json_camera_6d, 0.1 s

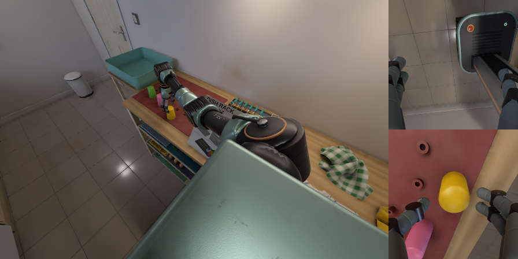R -155 -145 841, 0 63 78, -35 73 -59, 65, tips 0 -42 145, 12 41 146, -12 40 147. L -238 630 435, 6 63 77, 75 -54 38, 126, tips 0 75 145, 12 -74 147, -12 -74 147. Base. Head -50 51. Camera 1522, 0 -63 -78
{"right": {"position": [-0.155, -0.145, 0.841], "rotation": [0.938, 0.269, -0.219, -0.346, 0.728, -0.591], "gripper": 0.065, "thumb": [0.000, -0.042, 0.145], "index": [0.012, 0.041, 0.146], "middle": [-0.012, 0.040, 0.147]}, "left": {"position": [-0.238, 0.630, 0.435], "rotation": [-0.660, -0.555, 0.507, 0.749, -0.541, 0.382], "gripper": 0.126, "thumb": [0.000, 0.075, 0.145], "index": [0.012, -0.074, 0.147], "middle": [-0.012, -0.074, 0.147]}, "base": [0.000, 0.000, 0.000], "head": [-0.879, 0.889]}

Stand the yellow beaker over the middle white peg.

{"right": {"position": [-0.156, -0.136, 0.853], "rotation": [0.938, 0.269, -0.217, -0.346, 0.730, -0.590], "gripper": 0.066, "thumb": [0.000, -0.042, 0.145], "index": [0.012, 0.041, 0.146], "middle": [-0.012, 0.041, 0.147]}, "left": {"position": [-0.238, 0.630, 0.435], "rotation": [-0.660, -0.554, 0.508, 0.749, -0.541, 0.383], "gripper": 0.126, "thumb": [0.000, 0.075, 0.145], "index": [0.012, -0.074, 0.147], "middle": [-0.012, -0.074, 0.147]}, "base": [0.000, 0.000, 0.000], "head": [-0.878, 0.889]}
